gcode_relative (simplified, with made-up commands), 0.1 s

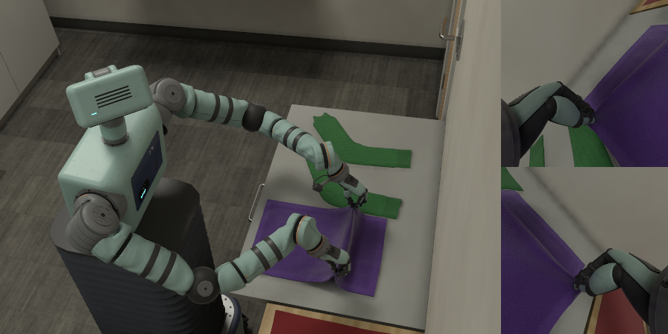R 618 -22 847, 0 -1 -100, 100 0 0, 0, tips 14 32 105, 18 43 106, 4 42 105. L 624 217 849, 0 0 -100, -100 5 0, 0, tips 12 -31 105, 18 -43 106, 5 -43 106. Base. Camera 786 -986 2320, -25 64 -73, 96 27 -10

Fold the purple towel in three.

T1 G91 G1 X0.5 Y0.2 Z0.4
T1 M100 (thumb) -0.4 0.5 -1.2
T2 G91 G1 X0.6 Y0.0 Z0.3
